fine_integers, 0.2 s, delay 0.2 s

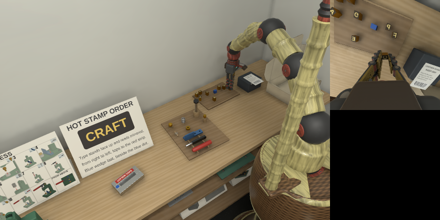R 748 -101 84, 0 0 -100, 54 -84 0, 19. Base. Camera -419 681 1113, 72 -20 -66, -34 -94 -9
74770,-10142,8395,30117,8832,-61,1890,0,0,0

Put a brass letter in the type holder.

74741,-10138,8625,30105,8859,-32,0,10,11,1
